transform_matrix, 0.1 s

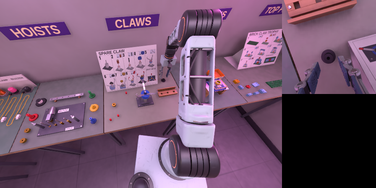R 614 18 905, 0 0 -100, -31 95 0, 46. Camera -9 143 1520, 56 6 -83, 11 -99 0
matrix: -0.950 -0.311 -0.001 0.614 -0.311 0.950 -0.005 0.018 0.003 -0.004 -1.000 0.905; gripper: 0.046

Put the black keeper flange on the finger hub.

matrix: -0.951 -0.308 -0.001 0.614 -0.308 0.951 -0.005 0.018 0.002 -0.004 -1.000 0.887
